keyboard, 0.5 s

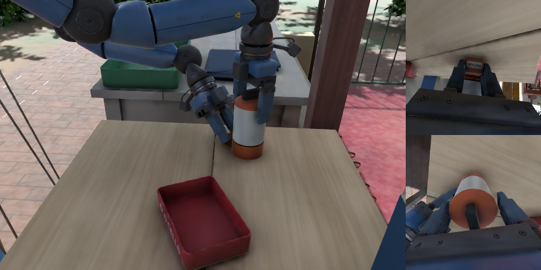R 113 342 700, 0 100 0, 44 0 -90, 88. L 73 434 739, 49 71 -51, 72 0 70, 32. Base. Camera 457, 0 51 86, 100 -1 0

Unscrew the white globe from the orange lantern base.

R> x21 L> x32
